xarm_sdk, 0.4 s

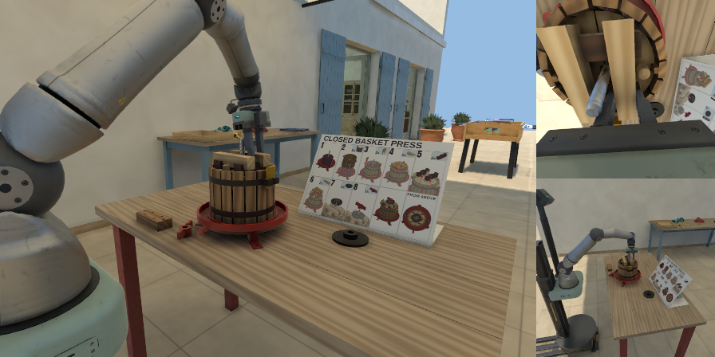R 613 114 229, 0 -17 -99, 100 0 0, 29. Base. Camera -27 -483 361, 74 63 -23, 65 -76 1
arm.set_servo_cartesian([613.3, 113.7, 228.9, -179.9, 9.7, 90.3])
arm.set_gripper_position(227)
base.move(0.0, 0.0, 0.0)

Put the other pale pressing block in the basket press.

arm.set_servo_cartesian([613.3, 113.7, 227.9, -179.7, 9.7, 90.4])
arm.set_gripper_position(343)
